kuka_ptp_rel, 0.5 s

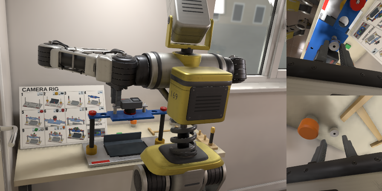R joints 69 31 -102 38 -65 50 122, 594 -283 50, 20 28 -94, -82 57 0, 40. L joints 93 51 -94 128 -90 87 4, 336 161 263, 0 -1 -100, 96 28 0, 28. Torso joints 483. Base. Camera -772 477 668, 88 -36 -30, -35 -93 8

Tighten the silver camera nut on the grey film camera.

R: PTP_REL {A1 0.17, A2 0.20, A3 -0.09, A4 0.40, A5 -0.09, A6 -0.01, A7 0.24}
L: PTP_REL {A1 0.41, A2 -0.01, A3 -0.26, A4 -0.04, A5 0.32, A6 -0.10, A7 -9.40}
L: GRIP(20.8)
SET_torso({t1 -1.0})
